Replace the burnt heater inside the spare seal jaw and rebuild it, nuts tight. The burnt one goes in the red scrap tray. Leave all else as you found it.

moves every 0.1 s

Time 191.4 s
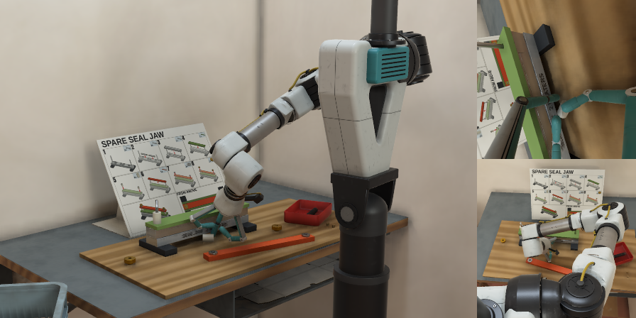C512 R482662730470575559477554419009t500501699i513508646m487507646e554562746

R495499494t500498501
R496499493
R498498492
R499498491t500499500
R500498491
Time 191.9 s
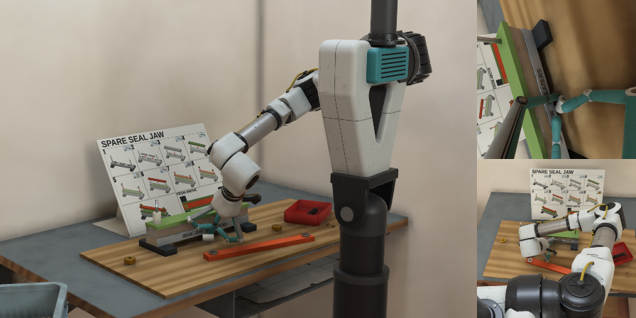C512 R480662728470575559477554419008t500499700i513508646m487507646e552563745

R500499491
R499499491t500501500e495499498
R499499491
R499499493
hold
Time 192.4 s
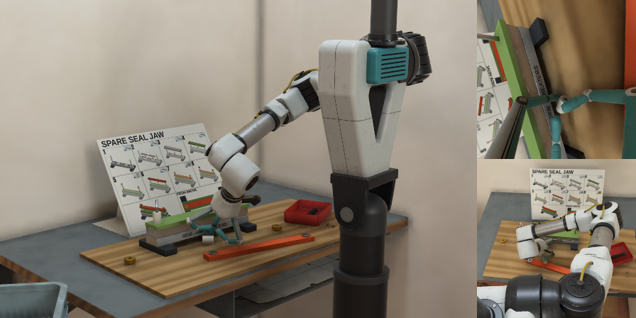C512 R480662725470575559477554419008t500500700i513508646m487507646e550563744

hold
hold
hold
hold
hold
